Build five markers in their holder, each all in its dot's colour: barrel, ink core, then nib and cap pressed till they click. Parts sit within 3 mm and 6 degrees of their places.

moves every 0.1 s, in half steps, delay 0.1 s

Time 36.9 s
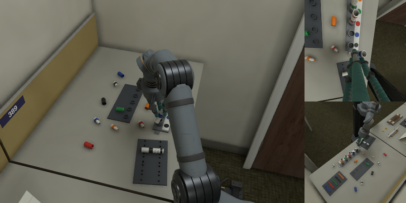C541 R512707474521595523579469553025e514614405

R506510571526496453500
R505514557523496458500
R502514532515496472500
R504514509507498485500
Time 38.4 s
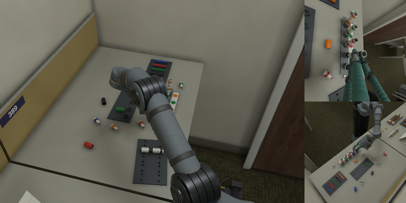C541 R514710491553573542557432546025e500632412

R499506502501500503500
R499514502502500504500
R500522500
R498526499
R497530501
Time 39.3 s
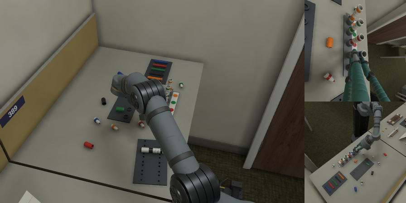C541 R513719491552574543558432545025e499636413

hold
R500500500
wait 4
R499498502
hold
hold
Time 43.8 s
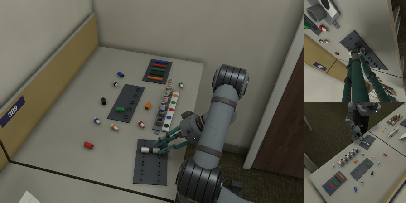C541 R512727440427568505568573496032e557622414

R482518503
R492508502500500500491
hold
hold
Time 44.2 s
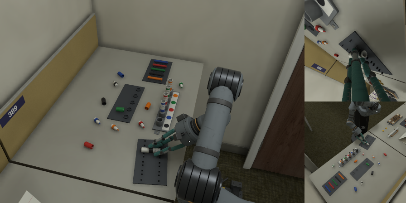C541 R508730441427568505568573496031e554625415

R500500500
hold
hold
R500490500
R500474500500500500506
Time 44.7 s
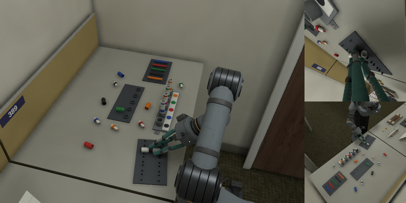C541 R508730441427568505568573496026e554626416

R501464505501494491500
R501466517503484476500
R503470534505476461500
R506472548508474451500
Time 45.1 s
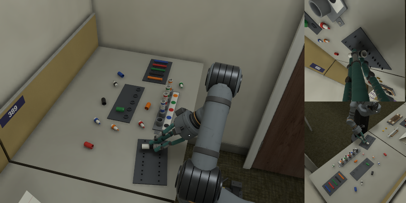C541 R508724442432574502574568500026e550618413

R507472554512474449500
R504474556512476449500
R504476556512478449500
R504478556513480447500
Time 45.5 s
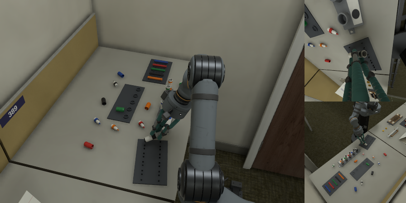C541 R509717453463593497591536520026e535611410

R501480552513484447500
R499482548513488447500
R499484548514492446500
R500486547517494445500
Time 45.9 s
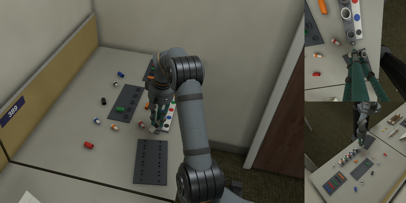C541 R509712465501600503594498533025e521613411

R502488543519494446500
R501490540521494445500
R502492536521496445500
R501496529520496447500
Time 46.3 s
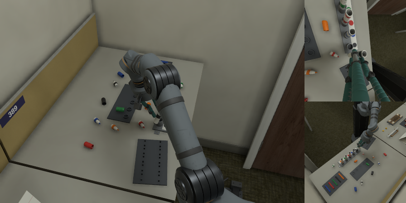C541 R509709474538591516584458534026e506623412

R502502520516498458500
R502508508509498477500
hold
R504504498501500498500
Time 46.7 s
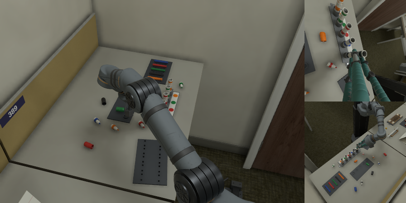C541 R509709479562574527568432529025e495635413

hold
hold
hold
hold
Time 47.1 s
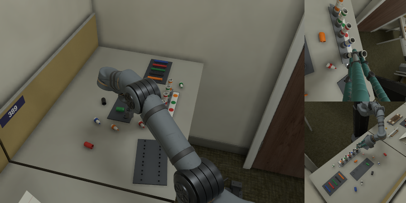C541 R510709479563573527567432528025e495636413

R498508499499500502500
R497516501500500504500
R500522500
R500526500
R500532500
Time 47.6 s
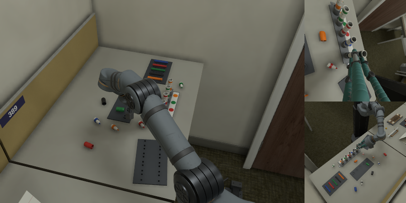C541 R509712479561574527568433528025e495636413

R499532502
R500526500
R499518502
R500510500
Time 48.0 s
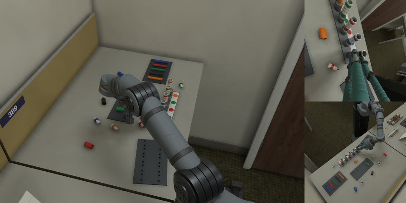C541 R509719479561574527568433528025e494640414

hold
hold
R500500500500500500510
R500500500500500500509
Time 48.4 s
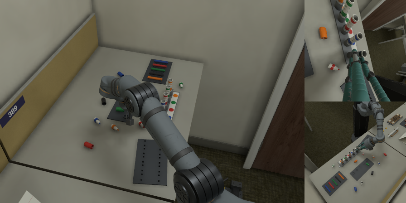C541 R509720479561574527569433528025e494640414

hold
hold
R498498499
R487486494
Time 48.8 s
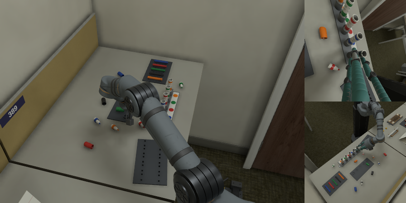C541 R509720479561574527569433528035e494640414

R477468491
R474436489
R478414489
R486422492
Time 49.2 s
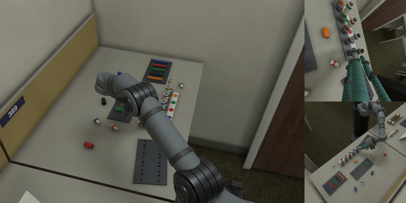C541 R505713477561574527569433529035e493637412

R491446495
R497472498
hold
hold
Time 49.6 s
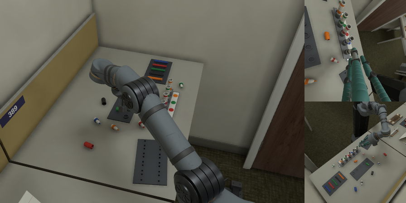C541 R503700476561574527569433529035e493632410

hold
hold
B502496502
B505490505
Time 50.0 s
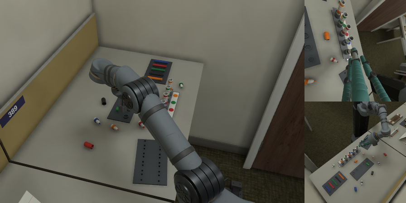C541 R503700476561574527569433529035e493632410

B508481510
B511473514
B515466517
B517459520
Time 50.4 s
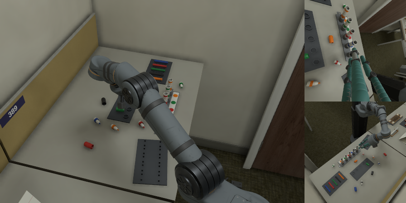C541 R501700483560574529568433531035e493632416

B518452524
B519447527
B520443528
B521438530
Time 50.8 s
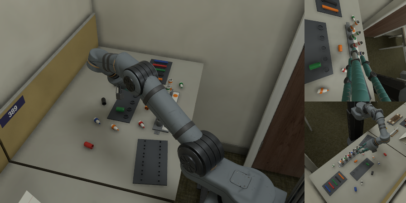C541 R496700499558574534565433536035e492632430

B520434532
B518432533
B517431533
B516431532
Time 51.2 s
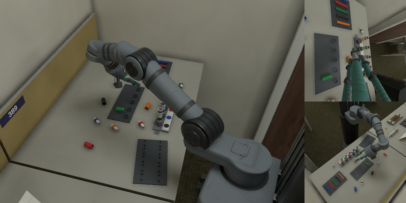C541 R490700519555574539561433542035e493633450

B514432532
B511435531
B509438530
B507442527
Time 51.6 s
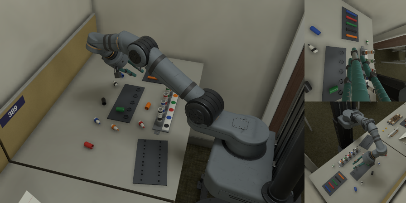C541 R485700537551574544557433547035e494633469

B505448524
B504454521
B503461519
B501468516
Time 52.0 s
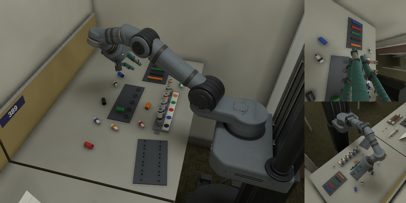C541 R482700550547574547554433551035e496633484

B500476512
B501484507
hold
hold
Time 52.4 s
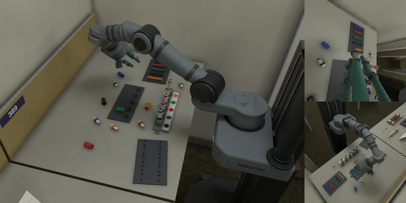C541 R480700555546574549552433553035e497633490

hold
hold
hold
hold
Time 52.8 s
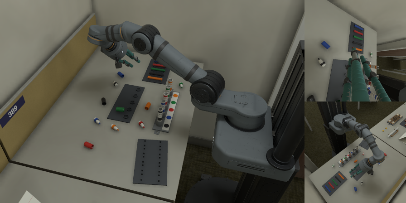C541 R480700555546574549552433553035e497632490

hold
R506502509497504505500
R514504520493508515500
R528510543486514527500
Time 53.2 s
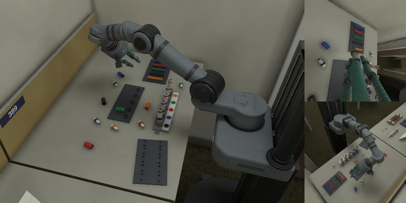C541 R481700556545576547555435553035e497632491

R540514554480520537500
R548516567478524545500
R553518567477526549490
R557520567478526552500
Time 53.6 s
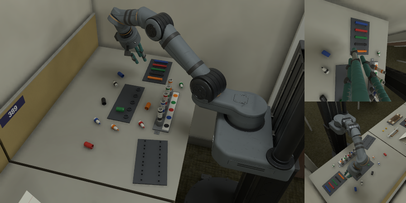C541 R490703568527591530578461550035e509626503

R558522566480526553500
R562522563481528554500
R563524562484528553500
R564526560484528553500
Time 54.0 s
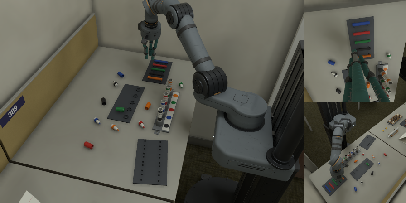C541 R503708582495599514594500535025e529621518

R565528555484528553500
R566530554486530554500
R565528551486530554500
R564530548487530556500e604552551
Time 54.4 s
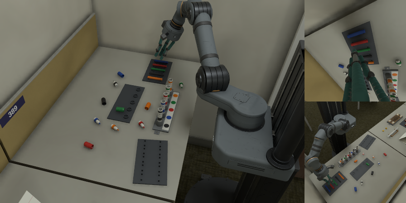C541 R517714593460591509591539512025e551624531

R559530545490528555500e598566543
R551528535491526553500e591566534
R539522528492524549500
R522514518495516532500
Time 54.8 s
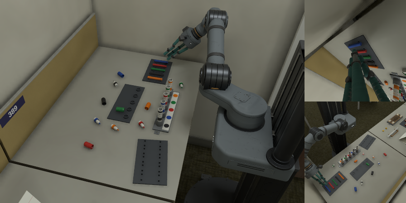C541 R529720602430571513570571491025e572637541

R505508508498508515500
hold
hold
hold
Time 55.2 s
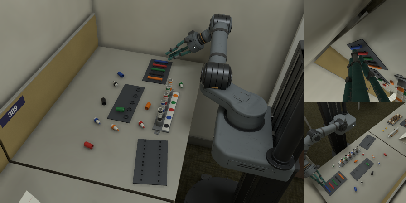C541 R531721604424563516561578486025e578643543

R499512502500502500500
R496524502500504500500
R488526504
R480522506501502498500
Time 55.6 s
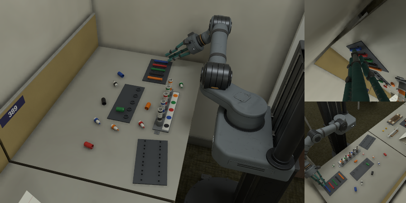C541 R530725604424563518561578485025e578644543

R470524507
R468526506
R475522506
R486512503502500501489
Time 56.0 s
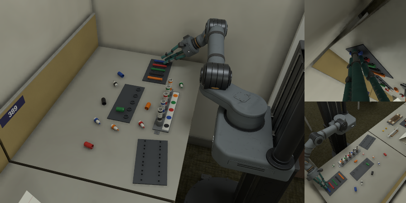C541 R524730606425563518561577485025e575648544

R495504501
R496504500500500500500
hold
hold
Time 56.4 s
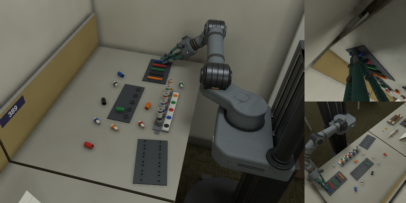C541 R523731606424563518561578486017e574650545

hold
R500498500
R500484500500500500506
R500468496499500497500
R496460472493496484500
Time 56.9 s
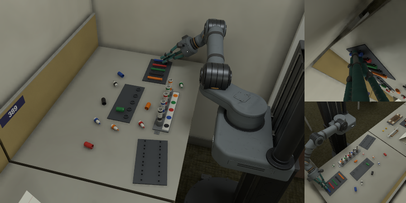C541 R523728606425563519561578486017e573649545

R492458444485492470500
R487454413481490458500
R487454390480490453500
R486456377481490451500
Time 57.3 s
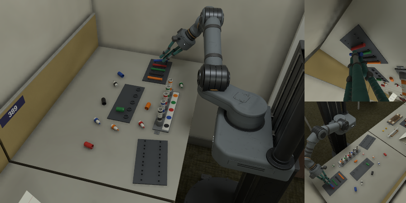C541 R521719592440580508578560482017e566633537

R487458375480492453500
R488458373480492453500
R488458373482492452500
R487460371484494453500
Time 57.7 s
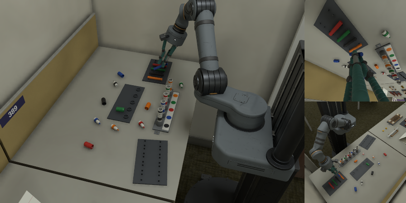C541 R518710566469595495594529480017e551614520

R489462372487496452500
R489464374490498452500
R489464374490500452500
R490466370492500451500
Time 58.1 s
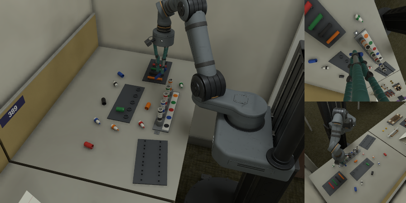C541 R515701539502599486598495481017e537605502

R492468371495500450500
R494470370498502450500
R498474372499504448500
R504484385501504449500
